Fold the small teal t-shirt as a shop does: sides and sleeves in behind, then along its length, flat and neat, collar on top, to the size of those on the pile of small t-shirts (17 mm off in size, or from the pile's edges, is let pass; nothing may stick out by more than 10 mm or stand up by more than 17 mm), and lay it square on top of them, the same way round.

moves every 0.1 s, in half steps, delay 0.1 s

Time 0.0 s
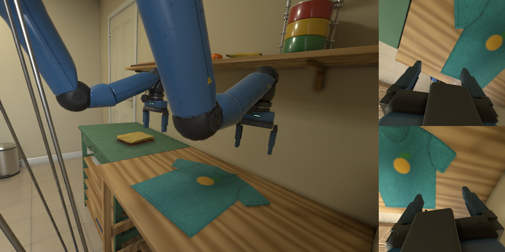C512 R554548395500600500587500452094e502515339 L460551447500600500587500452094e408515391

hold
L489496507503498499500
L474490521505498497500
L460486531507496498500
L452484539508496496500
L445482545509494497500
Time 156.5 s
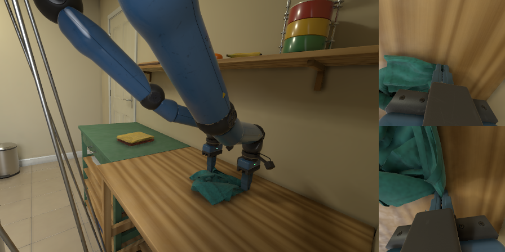C512 R562598418501600501574498567007e514516358 L530598455502600501574498567005e462512420

R500498500500500500529 L502498501500500500531
R500494500 L500492500
R500490500500500500531 L500488500500500500528
R499478497501500498500 L498478499503500499500
R497464497503500497503 L498464499503500497500
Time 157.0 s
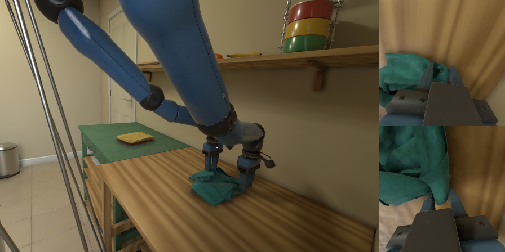C512 R562595418501600501574498567038e513518356 L530595455502600502574497567038e460514419

R495454496504500495500 L494454498504500495500
R493448496504500493500 L492448498506500494504
R492448493507500492500 L484448497506500494500
R489450488507500492505 L477450499506500494500
R483450482507500492500 L468452502507500492500
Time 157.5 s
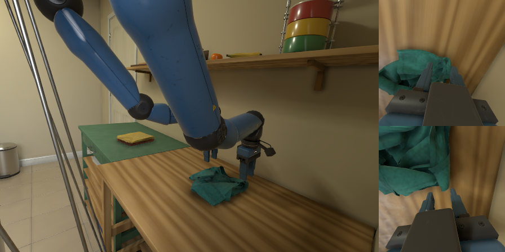C512 R560582416508599507574489567045e506526349 L527581455508599507574489567042e451524414

R480450479507500492503 L459450503507500492505
R476452475509500492500 L453452503509500492500
R475454475509500492500 L450454505509500492500
R476460475507500492500 L450460505507500492500
R480466477507500492504 L454466506506500494505
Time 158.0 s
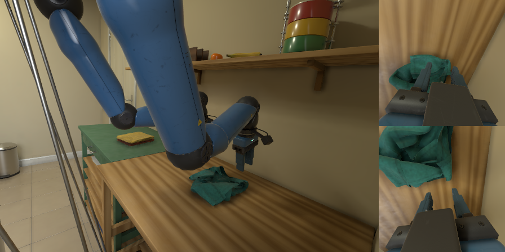C512 R554569410516598515572478565048e498533340 L514568456517597514572478565047e437532409

R482472479504500493500 L460472506506500494500
R483476480504500495500 L462474507506500496500
R487478481504500495500 L462478507504500495500
R487480483503500497504 L464482507503500497504
R485484482503500497500 L463484509503500497500
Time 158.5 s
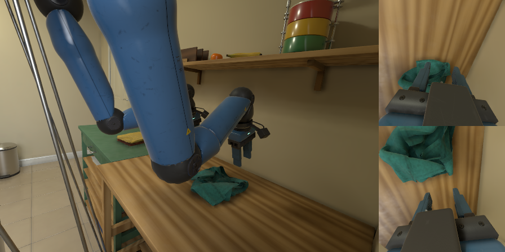C512 R550562404521596519571471564056e493536334 L503562458522596519571471564056e429536406

R487488483503500497500 L466488508503500497500
R492492491 L480494504
L494498500
hold
L502500501
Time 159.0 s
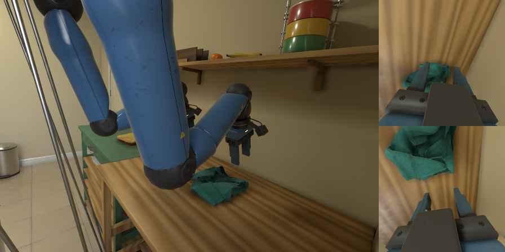C512 R548560402523595521571469564056e491537331 L498560459523595520571469564056e425537405

hold
hold
R509502486 L501504484499510502500
R519504473499500502500 L506508468496522505497
R525504468 L508508463496526507500
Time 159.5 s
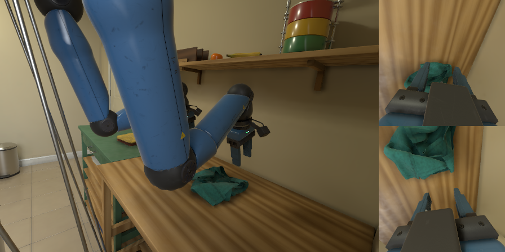C512 R550560399522595520571470564056e492537330 L499561455523596517576471558056e425537404

R525502468497500501500 L507508465496524507500
R523502470497500501500 L507510465496524507500
R522502471497500501500 L509510465496526507500
R519502473497500501500 L509510465496526507500
R519502475 L510510463496526507497
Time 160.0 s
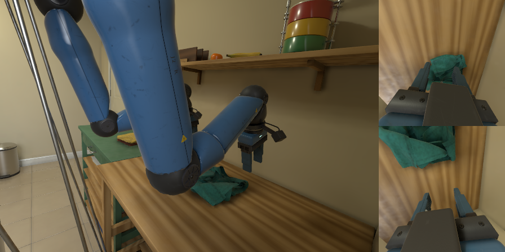C512 R556561391521596519571472564056e493538328 L502564445520598508590479539053e427537403

R519502475499500502500 L510512463498526506500
R519502475 L512510464498524506500
R518502476497500501500 L512510464498524506500
R516502478497500501500 L512512464498526506500
R516502478 L511512466498526506500
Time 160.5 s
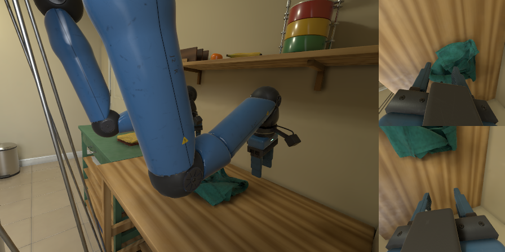C512 R561562385519597517572474565056e495538326 L505567435515599502598485516050e429537401

R513502479499500502500 L513512466498526506497
R513502481 L514512465500524506500
R512502483497502501500 L516512463501524504500
R509502484 L518512466501526504500
R509500486 L518512466501526504500
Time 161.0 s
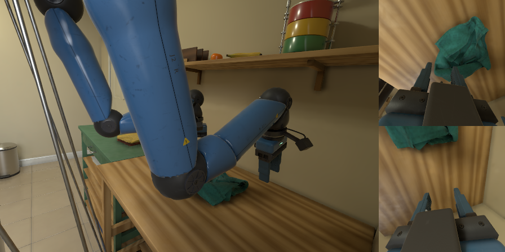C512 R565563379518597516572476565056e496537325 L509571426510600499599490491047e432536400

R509500486499500502500 L516512465499524504500
R509500484 L516514465499524504500
R509500484 L518514466501526503500
R507502485497498501500 L518512466501526503497
R506502487 L520512464501524504500
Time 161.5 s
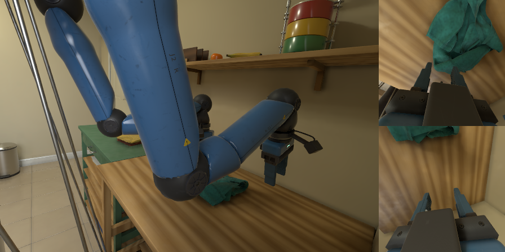C512 R567563375517597515572477565056e497537324 L514574416506600498594494467047e436535398

R508500488 L520514464501524504500
R508502488 L520516464501526503500
R506502489 L520516464501526503500
R504500489 L520514464501524503500
R504500489499502502500 L522514465502524501500
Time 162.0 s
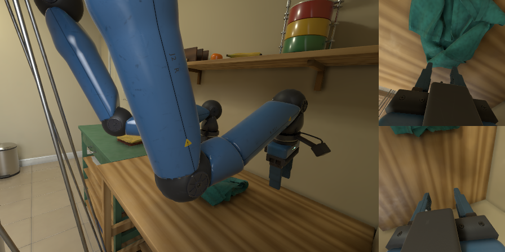C512 R569564372516598515572478565056e498537323 L520579406502600498584498446044e441533395

R503500490 L522516465502526501497
R504500493 L522516465501526503500
R502500494 L524516466501524503500
R502500494 L522514465502524501500
L513508479
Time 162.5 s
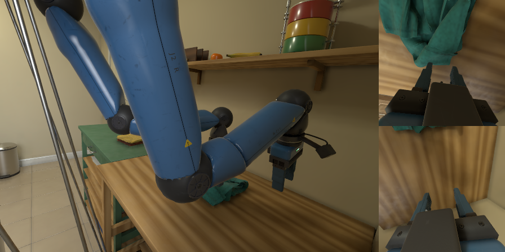C512 R570564370516598515573479565056e498537323 L526583397500600500568500427041e447530392

R499500497498500499500 L504502493498504499500
R498500499
hold
hold
hold
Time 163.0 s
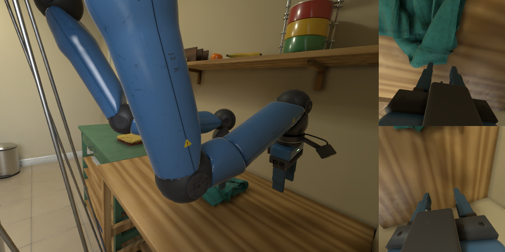C512 R570564370516598514573479565056e498537323 L527584396500600499567500426041e447530391

hold
L502502501500484500500
L504504501500468500500
L506506502500464500500
L508506501500464500500
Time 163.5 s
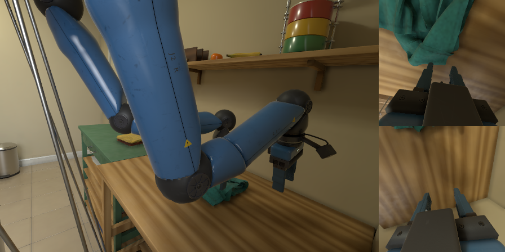C512 R570564370516598514573479565056e498537323 L528585396500600499580500440041e448529392

L508506501500462500500
L506504500500462500497
L504504499502464501500
L506506500502464501500
L506506502501464498500
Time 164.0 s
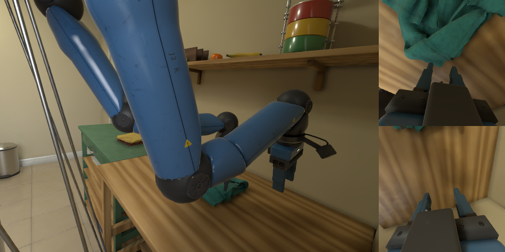C512 R570564370516598514573479565056e498537323 L530586396500600500596500472038e450528392

L506506502501464498500
L506506500500462500500
L506504500500462500500
L506504500500464500500
L506506500500464500497
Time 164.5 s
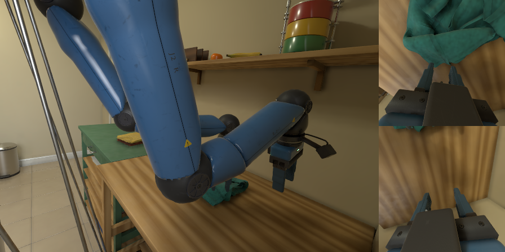C512 R570564370516598514573479565056e498537323 L531588396500600500600500507038e452527392

L506506502498464499500
L506506502500464500500
L506504500500464500500
L506504500500464500500
L506504502501462498500
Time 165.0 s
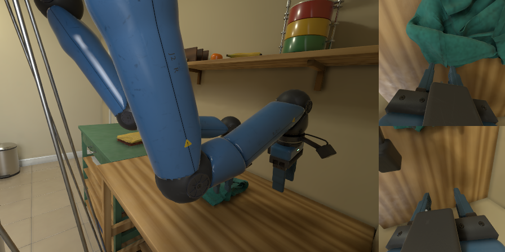C512 R570564370516598514573479565056e498537323 L533590397500600500591500541035e454526392

L506506500501462498500
L506506500500464500500
L506506500500466500500
L504514501500480500500
L500520500500494500500
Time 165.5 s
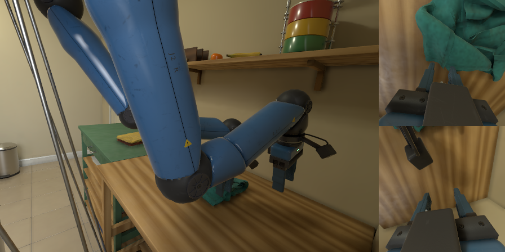C512 R570564370516598514573479565056e498537323 L535592397500600500574500567035e455525392

L500520500
L500522500
L500522500
L498520499
L500512500
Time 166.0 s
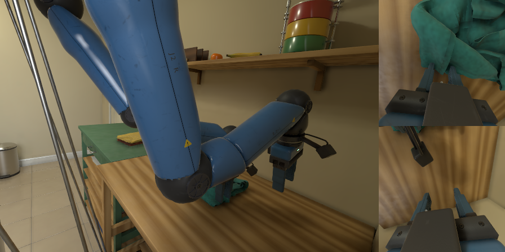C512 R570564370516598514573479565056e498537323 L535598397501600500574499567035e456524392

L498506499500500500497
hold
hold
L497504501499500502508
hold
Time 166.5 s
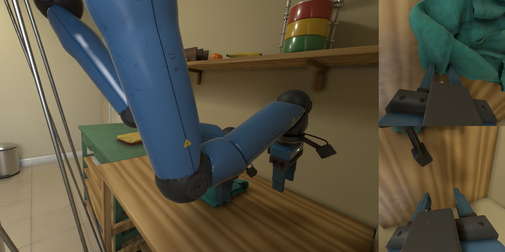C512 R570564370516598514573479565056e498537323 L535599397501600500574499567032e456524392

hold
hold
hold
hold
L498504499498500499490
L498504499498500499490
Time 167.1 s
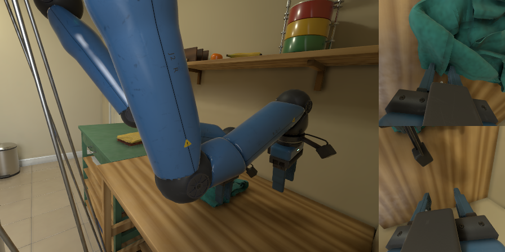C512 R570564370516598514573479565056e498537323 L535599397501600500574499567033e456524392

L497502501499500502490
hold
L498504499
L498504499500500500497
hold
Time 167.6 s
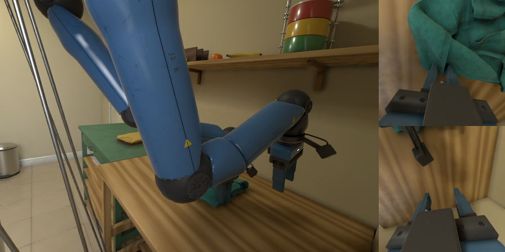C512 R570564370516598514573479565056e498537323 L535599397501600500574499567021e456524392

hold
L496502499499500502490
hold
L498502499500500500497
hold
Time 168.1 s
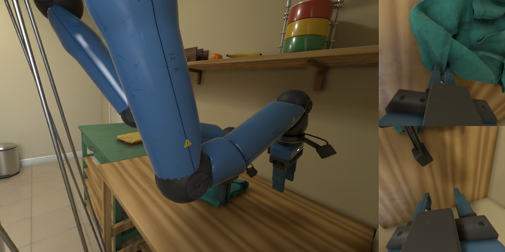C512 R570564370516598514573479565056e498537323 L535599397501600500574499567008e456524392

hold
hold
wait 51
L498490499
L496478499498502499500
L493470496498504499495
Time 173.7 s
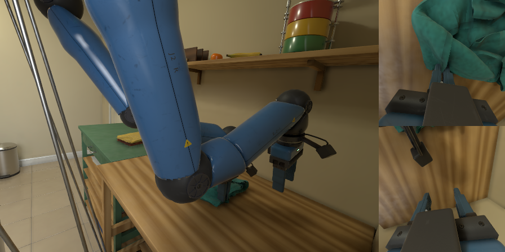C512 R570564370516598514573479565056e498537323 L534596397501600500574499567008e455525392

L491468495
L490468492499504502500
L490468492502506501500
L485468493503508499500
L482468492501510498500
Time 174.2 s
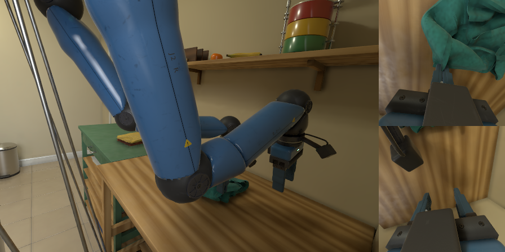C512 R570564370516598514573479565056e498537323 L531587395501600501578499563005e451528391

L478466491501514498500
L475468492503516497500
L483480494503512499500
hold
hold
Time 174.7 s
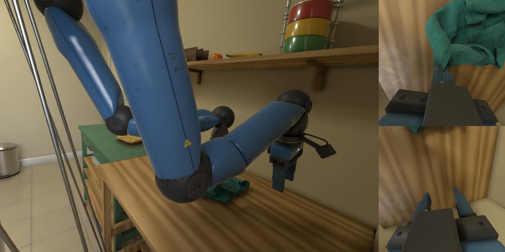C512 R570564370516598514573479565056e498537323 L527581393503600502584496555005e446531390

hold
hold
hold
hold
hold
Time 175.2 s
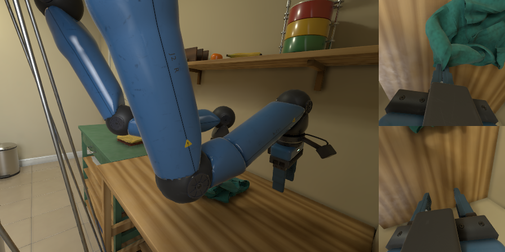C512 R570564370516598514573479565056e498537323 L527581393503600502584497555005e446531390

hold
L483494494501510498500
L466488489501520498500
L456486486501522498500
L456486486501522498500
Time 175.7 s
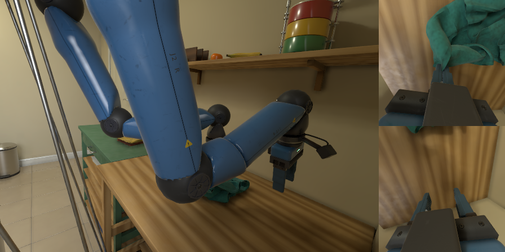C512 R570564370516598514573479565056e498537323 L521579391505600502589495545005e439534389

L458486486503522499500
L461488489503522499500
L461490491500524500500
L458492493500524500500
L458494495500522500500
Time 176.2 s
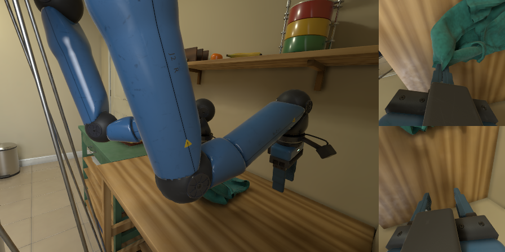C512 R570564370516598514573479565056e498537323 L510576388507600502597493524005e429538388

L459494495500522500500
L461494498500524500500
L461498498500524500500
L460500500500524500500
L460500501500524500500
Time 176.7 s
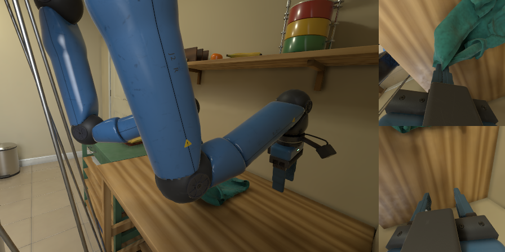C512 R570564370516598514573479565056e498537323 L499575388507600500600493502005e418540389

L456500505499524502500
L456500507499526502500
L456502507501526503500
L455502508501526503500
L455502510501526503500
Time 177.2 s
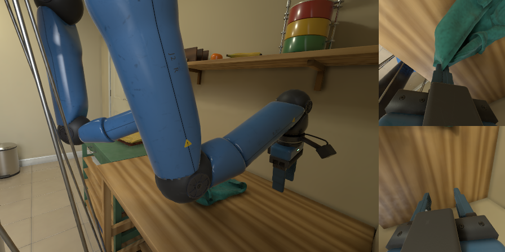C512 R570564370516598514573479565056e498537323 L486575389506600498597494478005e407542389

L456502511501526503500
L458502512501524503500
L460502512501522503500
L465502512499522502500
L468502513499520502500
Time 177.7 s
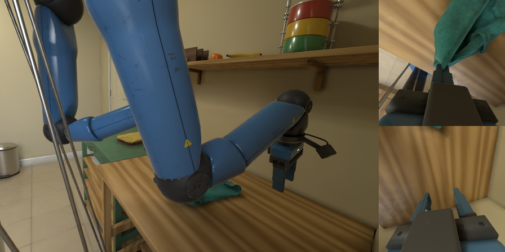C512 R570564370516598514573479565056e498537323 L475576393504600498590496456005e397542388

L471504512501520503500
L473504512502518501500
L475506513502516501500
L475508511501516503500
L475510511501516503500
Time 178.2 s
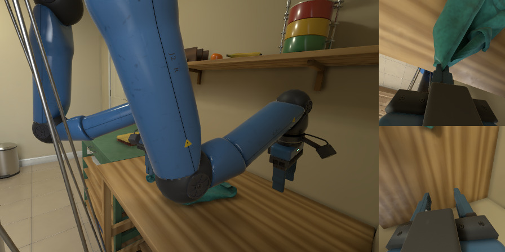C512 R570564370516598514573479565056e498537323 L468578396502600498581497442005e391541387

L477510512502516501500
L479510512502516501500
L480512510502514501500
L482514511501512503500
L482514511501512503500
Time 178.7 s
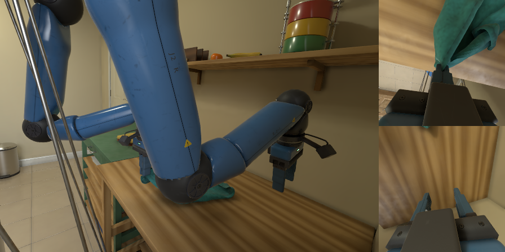C512 R570564370516598514573479565056e498537323 L462581399500600499572499431005e385540386

L486514512502512501500
L487514513502512501500
L492508506
hold
hold
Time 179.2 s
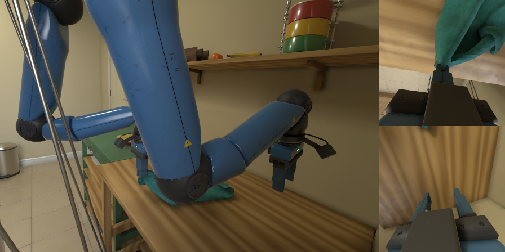C512 R570564370516598514573479565056e498537323 L459584401500600500567500426005e383539384

hold
hold
hold
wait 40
R485502501499506502500
R469506505501514504500
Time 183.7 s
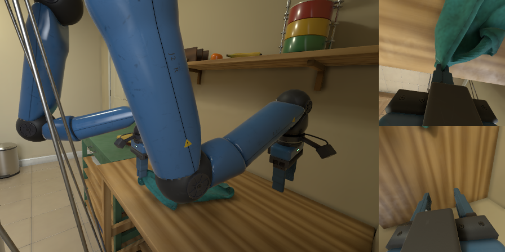C512 R569564370515598513574480564056e497538323 L459584401500600500567500426005e383539384

R460508508501520504500
R455508508499524504497
R449510509499526504500
R444510509501528504500
R440512510500532506500
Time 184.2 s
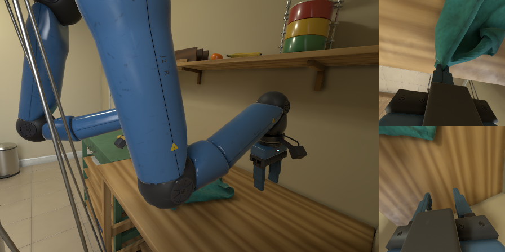C512 R556567372514598510588483545053e490540321 L459584401500600500567500426005e383539384

R436512510499534508500
R433512512499534508500
R431514511500534506496
R427514510500536506500
R427514512499538508500
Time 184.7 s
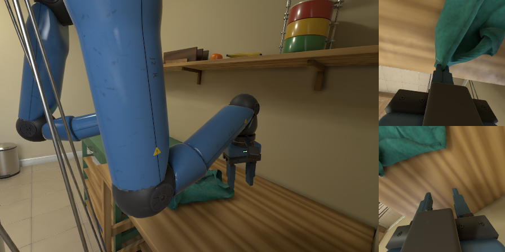C512 R537570375511599505598489513049e481541316 L459584401500600500567500426005e383539384

R429514512499538508500
R431514513499536508500
R431514511500534506500
R433512512500534506497
R437512511500532506500
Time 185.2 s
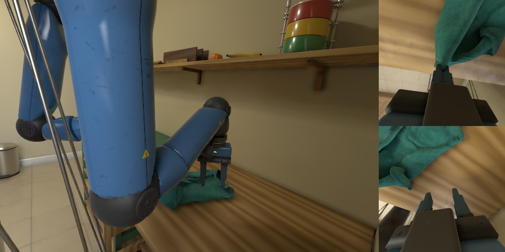C512 R517574379506600501598495479049e476542312 L459584401500600500567500426005e383539384

R442510510500530506500
R447510508500528506496
R453508508500524506500
R460508508500520506500
R466506508499518504500
